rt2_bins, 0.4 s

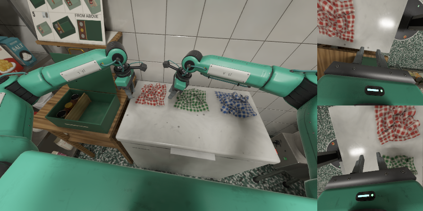R 578 14 193, -1 34 -94, 100 1 0, 37. L 529 213 216, 0 -9 -100, -100 1 0, 36. Base. Head 9 52. Camera 131 12 653, 61 9 -79, 15 -99 0

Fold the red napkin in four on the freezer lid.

0 147 143 90 128 128 128 169 160 138 83 139 128 128 171 128 128 128 128 128
